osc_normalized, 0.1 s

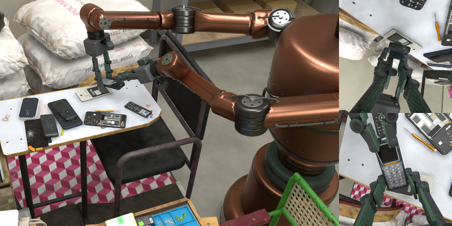R 730 -468 80, -13 18 -98, 82 57 0, 46. L 685 -403 123, 46 -67 -57, 82 57 -1, 14. Camera 1178 868 1116, -38 -66 -65, -90 41 11

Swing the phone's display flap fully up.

[0.000, 0.000, 0.000, 0.000, 0.000, 0.000, 0.47, 0.021, -0.032, 0.020, 0.000, 0.000, 0.000, 0.79]
